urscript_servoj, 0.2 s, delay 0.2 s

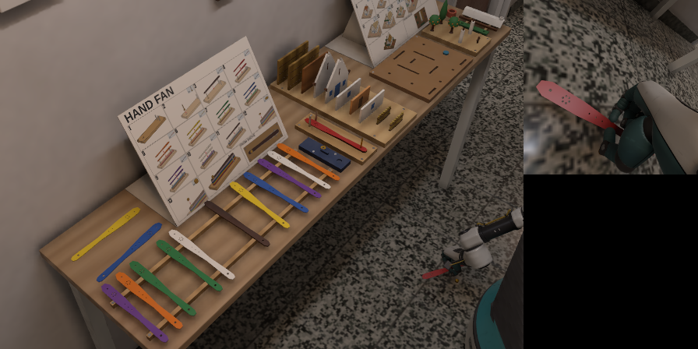R joints 10 17 63 152 42 -77, 246 -376 67, -5 4 -100, 24 -97 -5, 2, tips 17 34 106, 18 57 108, 6 43 70, -10 41 62, -21 40 56. Torso joints 9. Base. Camera 1008 847 1866, -4 -70 -72, -100 5 0
servoj([0.1668, 0.3034, 1.1073, 2.6580, 0.7396, -1.3478])
rq_move(251)
set_thumb([0.017, 0.034, 0.106])
set_index([0.018, 0.057, 0.108])
set_middle([0.006, 0.043, 0.070])
set_ring([-0.010, 0.041, 0.062])
set_little([-0.021, 0.040, 0.056])
set_torso([0.009])
set_base([0.000, 0.000, 0.0000])

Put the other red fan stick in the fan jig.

servoj([0.0595, 0.3388, 1.3351, 2.6948, 0.8886, -1.2921])
rq_move(255)
set_thumb([0.017, 0.035, 0.106])
set_index([0.018, 0.056, 0.107])
